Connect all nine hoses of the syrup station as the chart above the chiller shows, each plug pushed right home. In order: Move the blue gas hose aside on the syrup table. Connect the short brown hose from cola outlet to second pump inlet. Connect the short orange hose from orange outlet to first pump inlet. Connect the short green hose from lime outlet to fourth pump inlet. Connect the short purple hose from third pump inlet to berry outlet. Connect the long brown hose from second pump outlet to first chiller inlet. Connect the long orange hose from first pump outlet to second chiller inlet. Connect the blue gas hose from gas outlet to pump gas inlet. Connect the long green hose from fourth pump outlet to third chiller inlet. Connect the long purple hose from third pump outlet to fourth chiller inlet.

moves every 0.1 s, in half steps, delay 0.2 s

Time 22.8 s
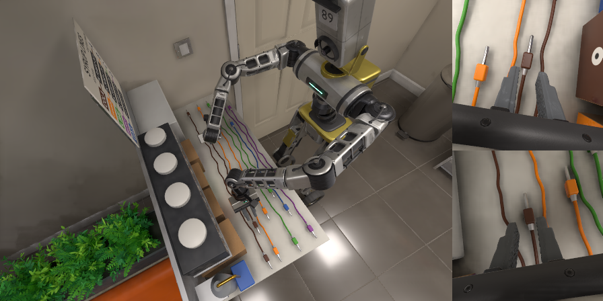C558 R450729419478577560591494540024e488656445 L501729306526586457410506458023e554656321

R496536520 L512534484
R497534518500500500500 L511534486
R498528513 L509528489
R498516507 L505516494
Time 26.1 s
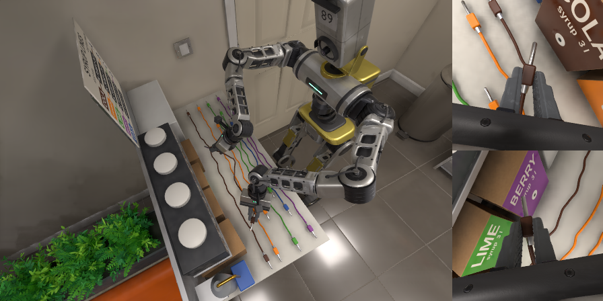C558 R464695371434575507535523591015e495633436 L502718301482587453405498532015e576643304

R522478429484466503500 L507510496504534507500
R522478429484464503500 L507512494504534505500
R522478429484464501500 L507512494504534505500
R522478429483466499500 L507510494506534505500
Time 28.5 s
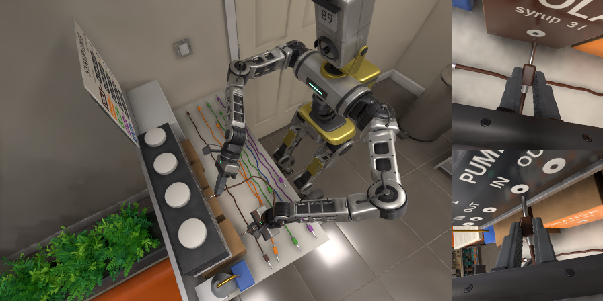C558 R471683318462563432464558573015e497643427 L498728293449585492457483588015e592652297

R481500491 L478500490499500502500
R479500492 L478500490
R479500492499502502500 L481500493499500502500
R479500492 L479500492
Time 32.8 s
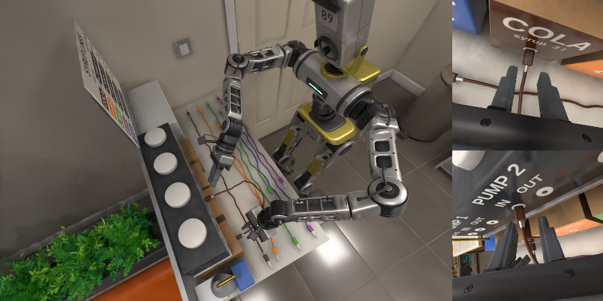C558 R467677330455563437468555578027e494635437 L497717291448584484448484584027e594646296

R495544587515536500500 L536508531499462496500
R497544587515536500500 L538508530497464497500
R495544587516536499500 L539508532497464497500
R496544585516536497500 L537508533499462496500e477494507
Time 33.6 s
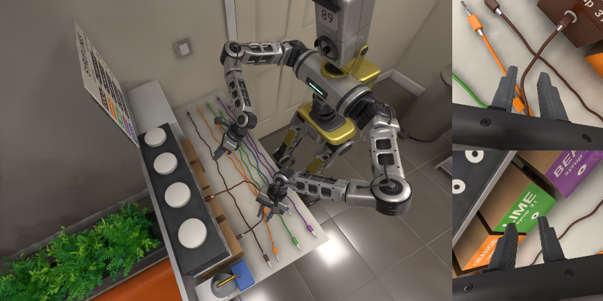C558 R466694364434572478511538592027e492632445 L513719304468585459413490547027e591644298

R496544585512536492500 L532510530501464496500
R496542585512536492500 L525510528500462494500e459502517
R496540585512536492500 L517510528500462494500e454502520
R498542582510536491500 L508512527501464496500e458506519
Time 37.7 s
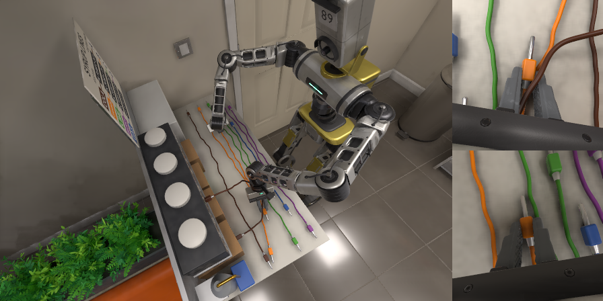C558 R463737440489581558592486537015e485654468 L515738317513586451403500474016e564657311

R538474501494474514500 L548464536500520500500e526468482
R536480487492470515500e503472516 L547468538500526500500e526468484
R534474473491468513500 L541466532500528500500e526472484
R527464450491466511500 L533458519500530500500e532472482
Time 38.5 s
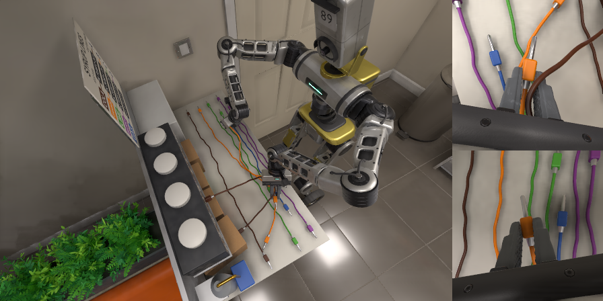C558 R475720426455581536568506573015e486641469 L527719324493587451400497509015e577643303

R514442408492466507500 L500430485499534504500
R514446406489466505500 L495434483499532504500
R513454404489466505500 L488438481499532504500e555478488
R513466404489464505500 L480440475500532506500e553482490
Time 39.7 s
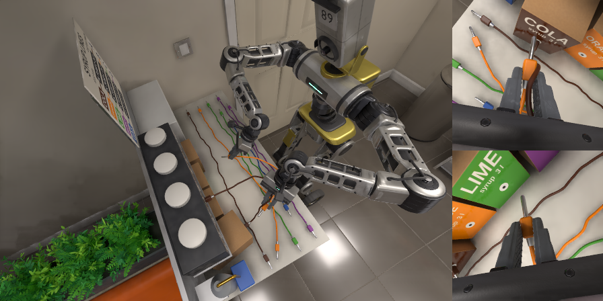C558 R483707363443578474497530595015e491638441 L512689306458587473429488570015e603637297

R513554404489466497500e514544456 L443466457502530508500e482498503
R513554404489466497500 L443468457502530508500e476496505
R510554409489466497500 L444470458502528506500
R497548420491472498500 L445476464502520506500
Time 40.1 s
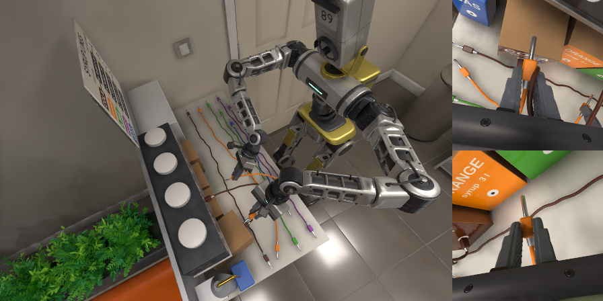C558 R485718342453576455474537589015e494648431 L500685296452587486447485584015e598637297

R482542434493480498500 L447486470500512508500
R470530455495488497500 L455496474
R463522476 L463500480
R474510491 L478496490
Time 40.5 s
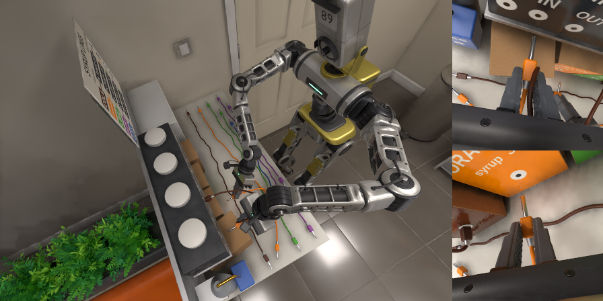C558 R483727328462574444461542582015e498656425 L491684290450586493457483589015e591638299

R491504498
hold
hold
L497490497
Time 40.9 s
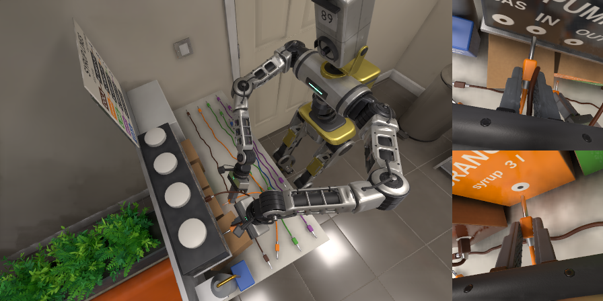C558 R479728325463574444460542581015e499660423 L487685289450586493457483589015e587639300

hold
hold
R494498500 L495492497502498499500
R486498496 L493494496503500495500
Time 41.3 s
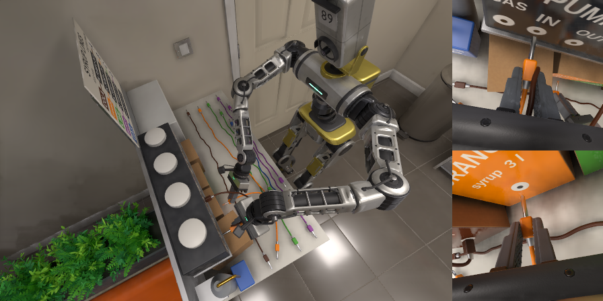C558 R479729325463574444460542581015e499660423 L487685288450586493457483589015e586639300

R481500493 L486492494503500497500
R481500491 L480490489501498502500
R481500491499500502500 L477486486
R477502492 L472484483
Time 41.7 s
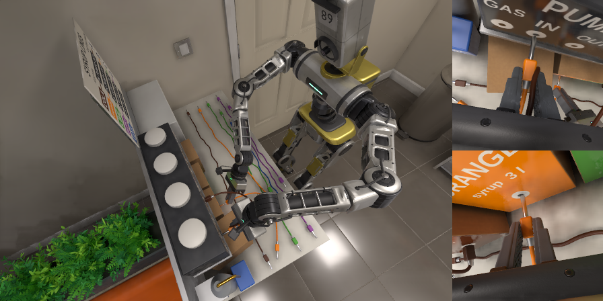C558 R476728324463574444460542581015e500661422 L486685288455589495457483589015e581640302

R472502492 L467484481495496512500
R477502492499500502500 L460486479
R477502492 L458490477494496514500
R474502491 L456496478494496514500
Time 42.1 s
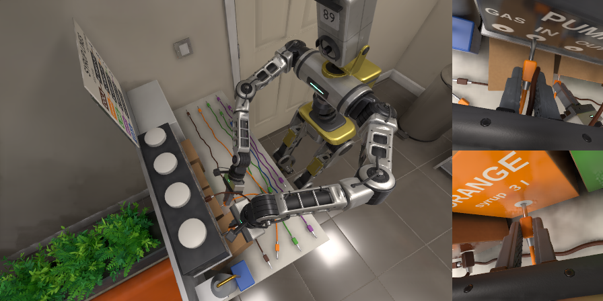C558 R474728323463573443459542581015e502662421 L485684287456590496457483588016e579640303

R474502491499502502500 L461502482
R474502491 L463504482
R470502490 L463506482
R468502491 L464504484
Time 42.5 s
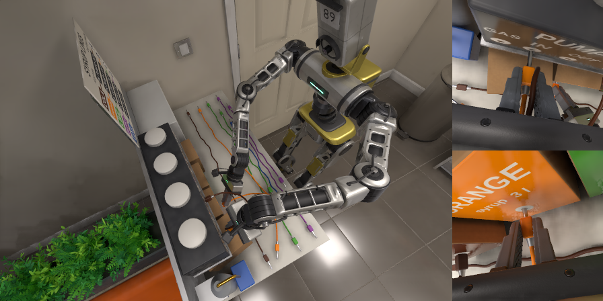C558 R472728322463573443459542581015e502663420 L482682286455589495457483588016e576640305

R468502491 L466502485
R468502491 L471502486
hold
L481500491
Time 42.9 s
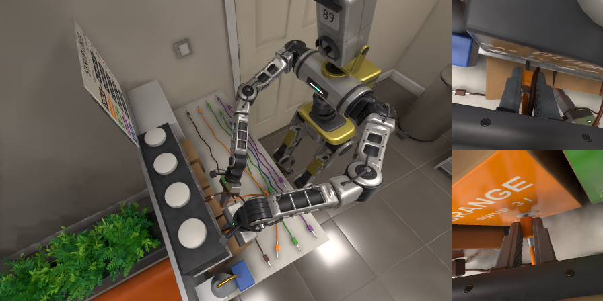C558 R469729321463573443459542581015e503664419 L479683284454589494457483588015e573641306

hold
hold
hold
hold
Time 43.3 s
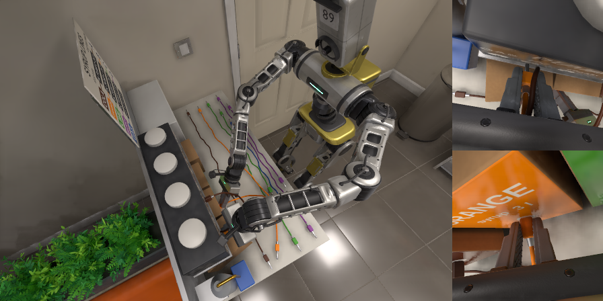C558 R469729321463573443459542581015e504665418 L478683284454588494457483588015e572641306

R480500496
R477500494
hold
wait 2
L481500491
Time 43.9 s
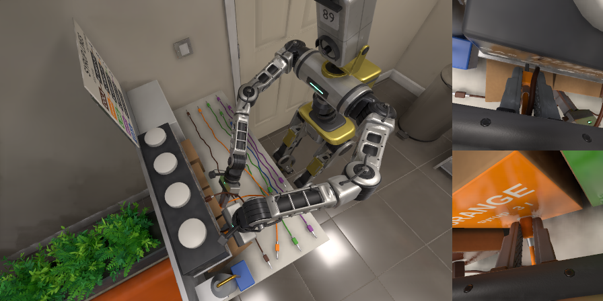C558 R469729321463573443459542581015e504665418 L478683284454588494457483588015e572641307

L476500490
hold
L479502492
hold
hold
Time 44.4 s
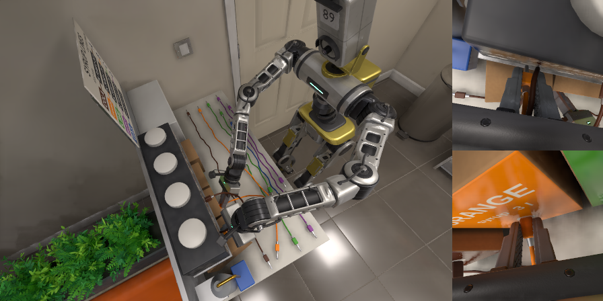C558 R469729321463574443459542581015e504665418 L478683283454588494456483588015e571641307

R472502492
R470502490
hold
hold
hold
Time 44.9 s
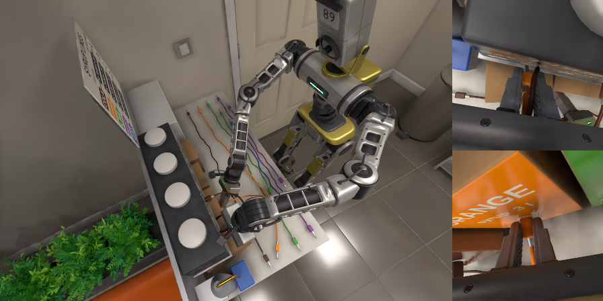C558 R469729321463574444460542581015e505665418 L478683284454588494456483588015e571641307

L476502490
L473502487
hold
hold
hold
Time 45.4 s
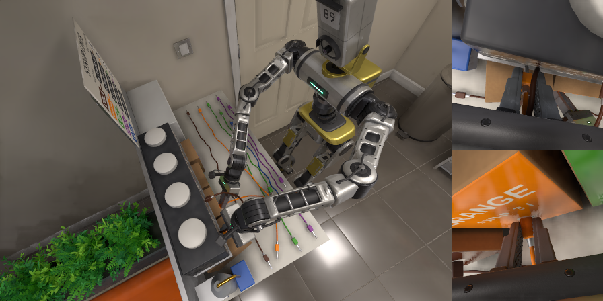C558 R469729321463574444460542581015e505665417 L478683283454589495457483589015e570641308

R482500495
R494500500
R496500499
R496500499499500502512
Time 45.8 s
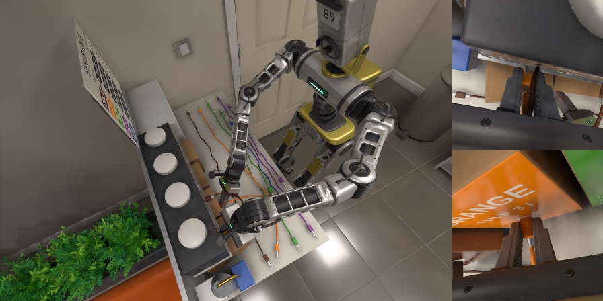C558 R469729321463574444460542581015e504665418 L478683283454589495457483589015e570641308

hold
hold
hold
hold
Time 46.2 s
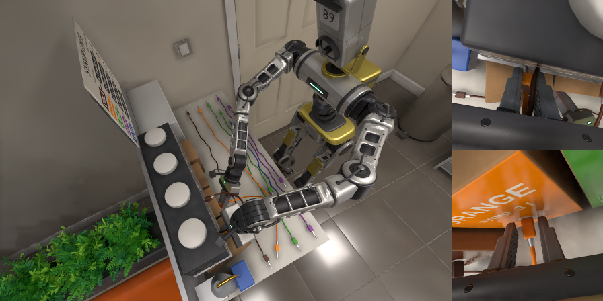C558 R469728321461572443459542581027e503664419 L478683283454589495457483589015e570641308

hold
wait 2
R494508495
R493510496
hold
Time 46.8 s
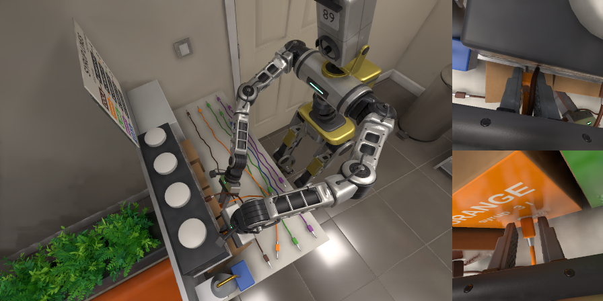C558 R469728321461572443459542581027e504664418 L478683283454589495457483589015e570641308

hold
R509508503501500498500
R524510510501500496500
R529512512501500496500
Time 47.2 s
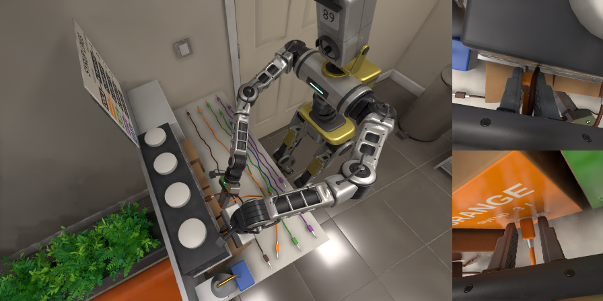C558 R469729321461572443459542581027e504665418 L478683283454589495457483589015e570641308

R524512511503500495500
R512510507
R502506501
hold
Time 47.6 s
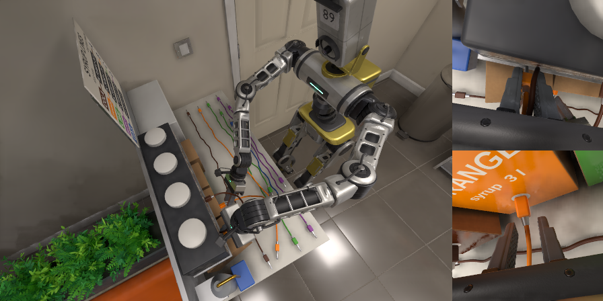C558 R476730323463574443460542581027e502663421 L478683283454589495457483589015e570641308

hold
R495504497499500498473
hold
hold
hold
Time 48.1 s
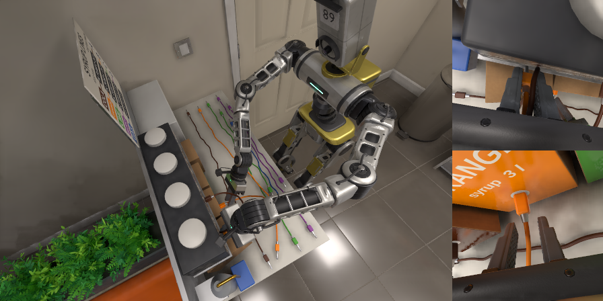C558 R476730323464574443460543581007e501662421 L478683283454589495457483589015e570641308

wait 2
R491506497
R486506496
R482508495501500502500
R477508492
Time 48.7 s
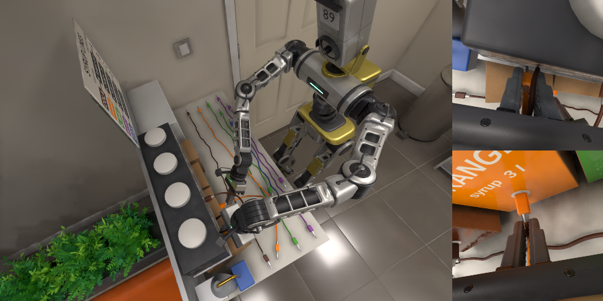C558 R476730323464574443460543581007e501663421 L478683283454589495457483589015e570641308

R472508492
R468508491499502504500
hold
R466508491
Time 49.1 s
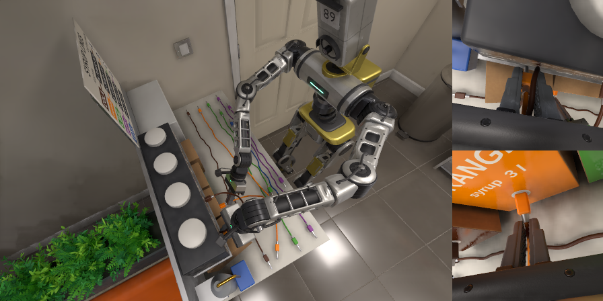C558 R476730323465575444460542581007e502663420 L478683283454589495457483589015e570641308

hold
hold
L486500494e514494490
L495496497e526488484
L495496497e524490489
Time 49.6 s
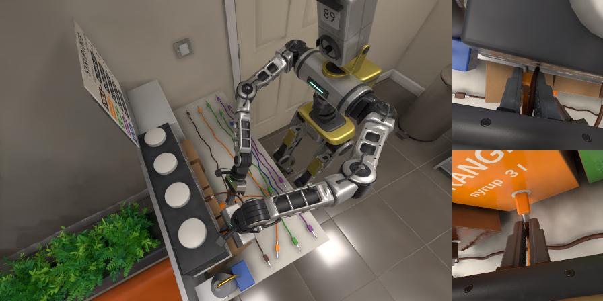C558 R476730323464575444459542581007e502663420 L478683283453588494457483589015e571641307

L494504495499498504512e508496493
hold
R466508491 L491502492501498502500
hold
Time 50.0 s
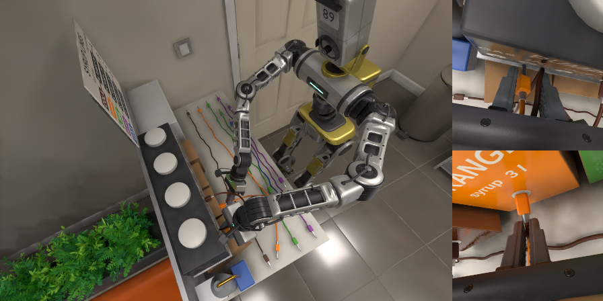C558 R476730323465575443459542581007e502663420 L478683284451587493457483589027e573640306

L490500495
hold
hold
hold
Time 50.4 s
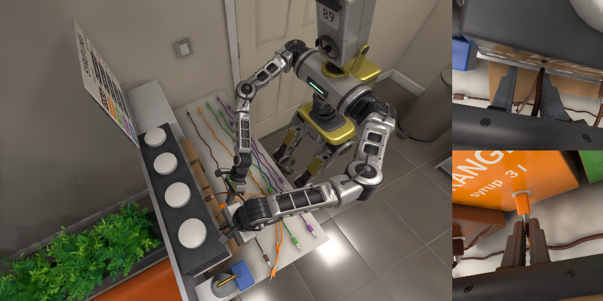C558 R476730323465575443459542581007e502663420 L478683284452587493457483589027e573640306

hold
hold
hold
hold
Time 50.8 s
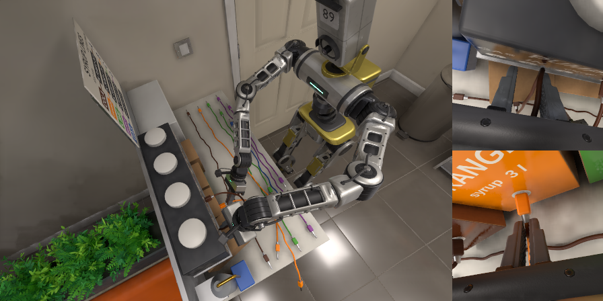C558 R476730323465575444459542581007e502663420 L478683284452587493457483589027e573640306

hold
hold
hold
hold
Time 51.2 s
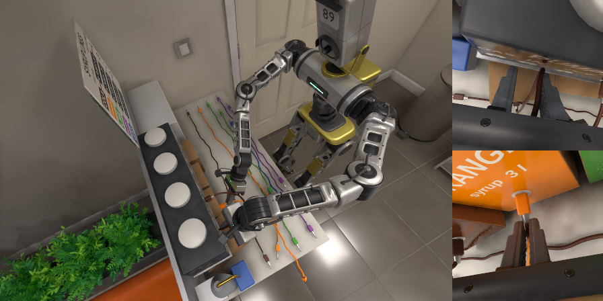C558 R476730323465575444459542581007e502663420 L478683284452587493457483589027e573640306

hold
hold
hold
hold
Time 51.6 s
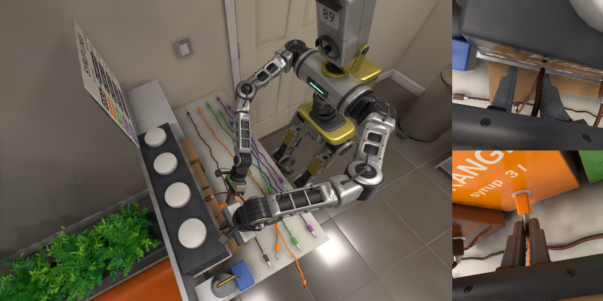C558 R476730323465575444459542581007e502663420 L478683284452587493457483589027e573640306

hold
hold
hold
hold
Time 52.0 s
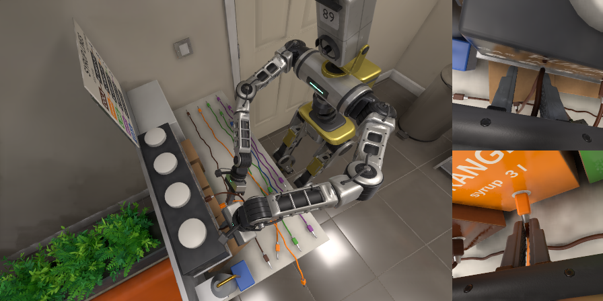C558 R476730323465575444459542581007e502663420 L478683284452587493457483589027e573640306

hold
hold
hold
hold
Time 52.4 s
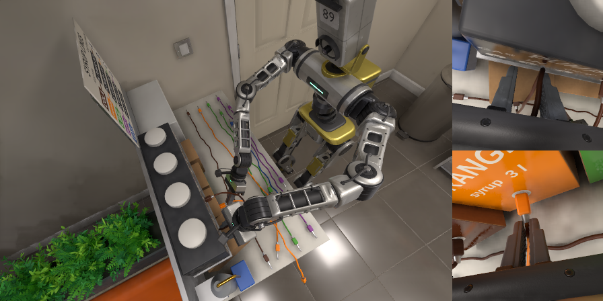C558 R476730323465575444459542581007e502663420 L478683284452587493457483589027e573640306

hold
hold
hold
hold
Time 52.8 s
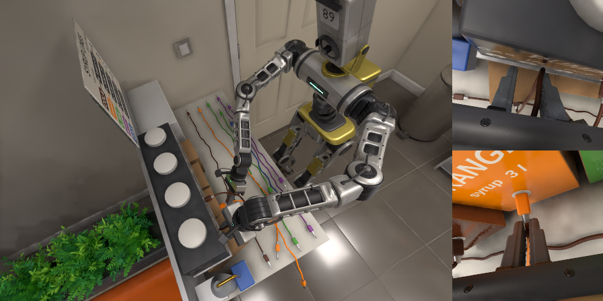C558 R476730323465575444459542581007e502663420 L478683284452587493457483589027e573640306

hold
hold
hold
hold
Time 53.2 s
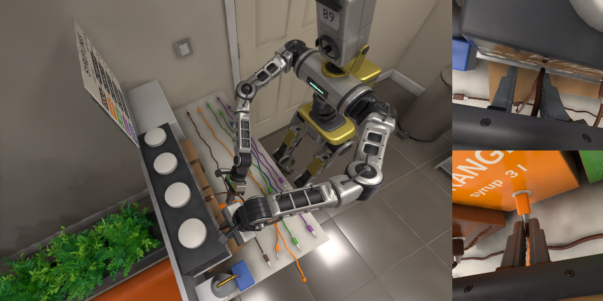C558 R476730323465575444459542581007e502663420 L478683284452587493457483589027e573640306

hold
hold
hold
hold
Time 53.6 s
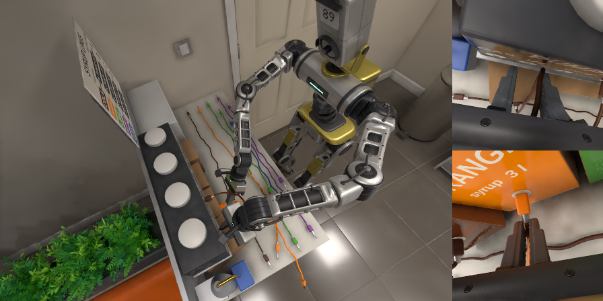C558 R476730323465575444459542581007e502663420 L478683284452587493457483589027e573640306

hold
hold
hold
hold
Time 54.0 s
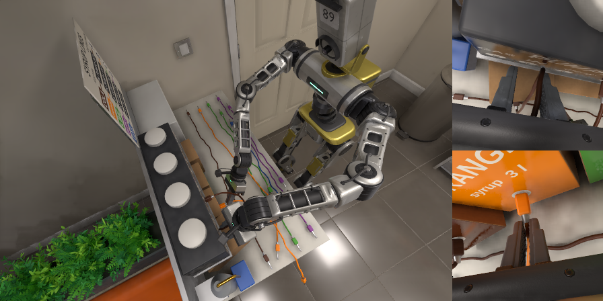C558 R476730323465575444459542581007e502663420 L478683284452587493457483589027e573640306

hold
hold
hold
hold
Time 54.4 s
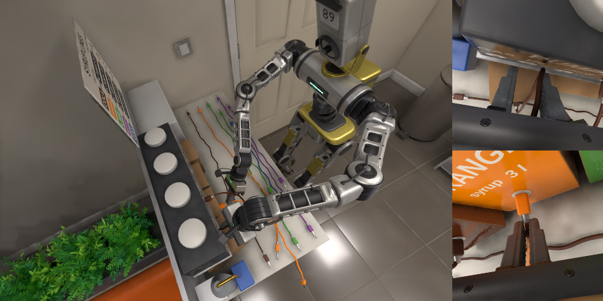C558 R476730323465575444459542581007e502663420 L478683284452587493457483589027e573640306

hold
hold
hold
hold
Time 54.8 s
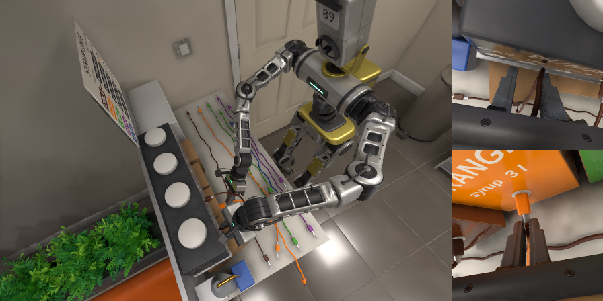C558 R476730323465575444459542581007e502663420 L478683284452587493457483589027e573640306

R478506496
R489506497
R491506497
R491506497501502502520
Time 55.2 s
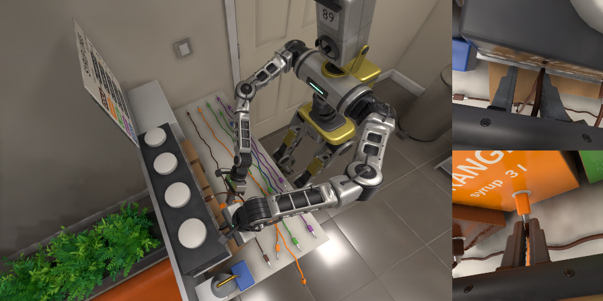C558 R476730323463574443459542581007e501662421 L478683284452587493457483589027e573640306

hold
hold
hold
hold
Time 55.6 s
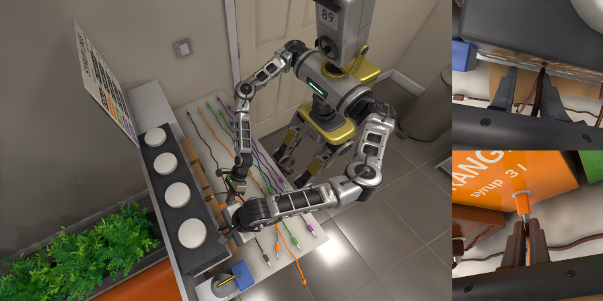C558 R476730323463574444459542581007e502662420 L478683284452587493457483589027e573640306

hold
hold
hold
hold
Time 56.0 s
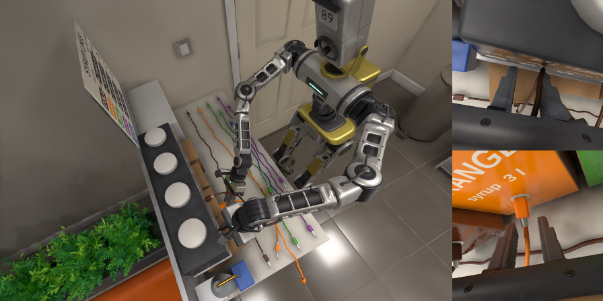C558 R475731323462574444460541582027e502663420 L478683284452588494457483589027e573640306

hold
hold
R500500500
R501498502
